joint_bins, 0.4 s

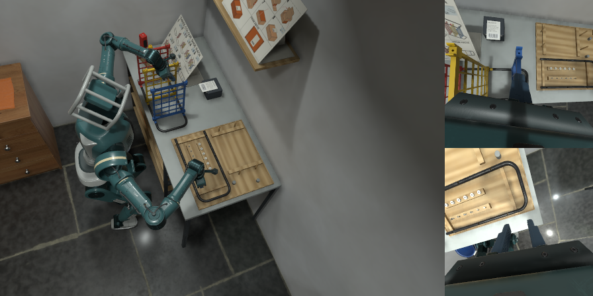R joints 105 67 -100 112 -90 84 -137, 448 -306 246, 17 1 -98, 4 -100 0, 36. L joints 137 77 -113 126 90 -80 47, 426 304 365, 52 -5 -85, -6 -100 2, 0. Torso joints 353. Base. Camera 153 -960 1854, 25 45 -86, 95 -26 14

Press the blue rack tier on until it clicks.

128 128 128 128 128 128 128 82 134 127 113 136 136 127 119 0 127 128 128 128
